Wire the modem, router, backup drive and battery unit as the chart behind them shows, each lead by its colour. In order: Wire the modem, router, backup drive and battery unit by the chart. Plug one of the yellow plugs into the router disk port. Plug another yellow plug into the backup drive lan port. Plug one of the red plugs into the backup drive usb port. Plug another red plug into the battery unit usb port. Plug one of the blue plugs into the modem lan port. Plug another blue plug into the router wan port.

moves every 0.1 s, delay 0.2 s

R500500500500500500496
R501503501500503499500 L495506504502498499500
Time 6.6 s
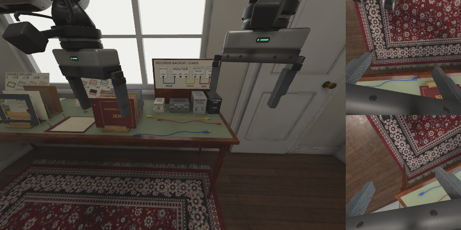C530 R533524311500600500407500536110e578483256 L455531314500600500407500536110e391490283

R502508503501507498491 L487516510505496498500
R503512504502511497500 L479525516509493496500
R505515505502514497493 L473531520511491495500
R506517505502516497500 L470535522512490495500
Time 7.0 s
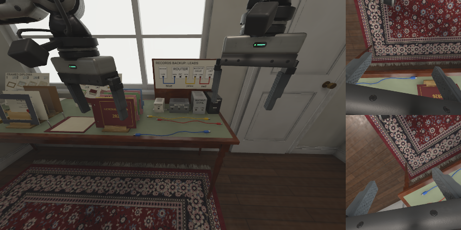C530 R534526312502600501409501542100e578483256 L451535317502600505405501531110e388494283

R506518506502517496493 L469537524513490495500
R506518506502517495500 L469538525514490495500
R506518506502517495493e494498501 L469538525514490495500e495597495
R506518506503517496500e494498501 L468537525513489495500e504590485
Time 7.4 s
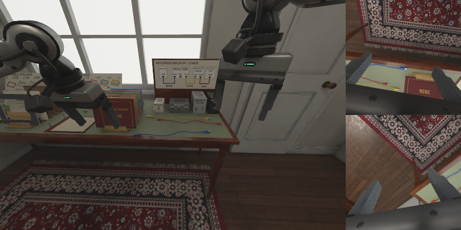C530 R537534314508600503423505563086e578483256 L438551328509597524402505518110e376519282

R506518506503517496493e494499503 L466537524513488495500e507573472
R506518505502517496500e493500504 L466536523513489495500e510560465
R506518505502517496494 L466536523513489496495
R506518506503517496500 L472529521511488497500
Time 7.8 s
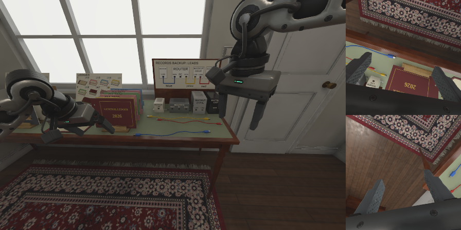C530 R539542317515599503442507581072e575482258 L425567339513589544401512503110e376557276

R506518506503517496493 L481520518508486498492
R507518505502517496500 L495508515504485498500
R507518505502517496493 L508496511499484499490
R506518505502517496500 L517487509497483500500
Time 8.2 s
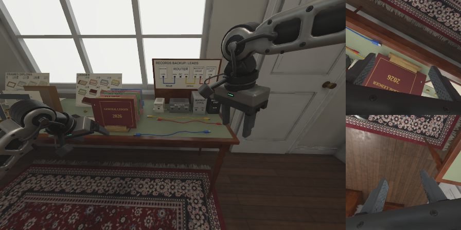C530 R542550319522598501465507594059e572483260 L416578347507581558403518487097e380573264

R506518505502517495493 L521483507495482500491
R505515504502514496500 L518485505495485500500
R503511503502509498500 L511489503497489500500e495458521
R502507502502507499500 L509493501498493499500e501474515
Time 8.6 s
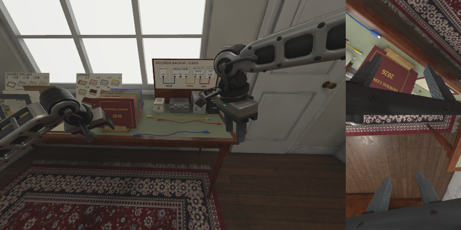C530 R545558321529596497491506599045e568485264 L423572351493584554409517462078e377560277

R502506502501506498500 L508494501498494499500
R502506502500506498500 L506494502498493499500
R502507501501506499493 L507494502498493500490
R502508502501507498500e501507505 L511492503497492500500
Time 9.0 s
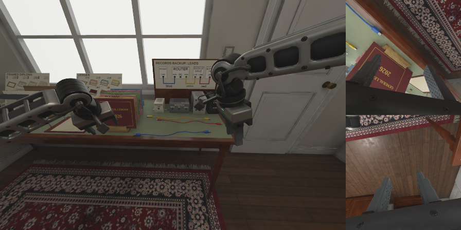C530 R546561322531595496502504600045e566487266 L427569352487586550415516450078e377545285

R503509502501508498500e502511507 L514490503497491500500e525515531
R503510503501509498496e502511507 L515489504497490500490e518494527
R503509502501509498500e500508506 L514489503497490500500e511476522
R502507502501507498500e498505505 L513489503497490500500e508468517
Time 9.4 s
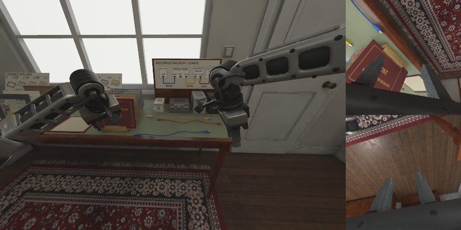C530 R547565323533594493513502599033e566490268 L432566353481588544422514439058e386552296

R502506502501506498500 L512490502497490500500e507467514
R502506501501505499500 L513490502497490499491e510468514
Re500502501 L516488503496488499500e515466516
R500501500500501500500 L518485504495486500491e520464517
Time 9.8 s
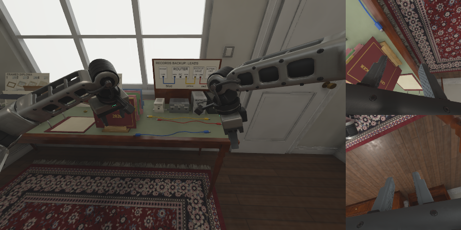C530 R548568324535593491524500597034e566493271 L437561354474590536432510427049e390540304

L520483504495485500500e524462516
L521483504495484500494e528463515
L520484504496485500500e526468511
L517486503497487500500e523474508
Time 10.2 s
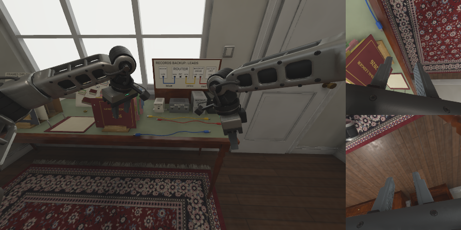C530 R548568324535593491526500597034e565493271 L446554355468592523450504414034e399524311

L511491502498492500500e515484504
L504496501499497500500
L501500500
hold
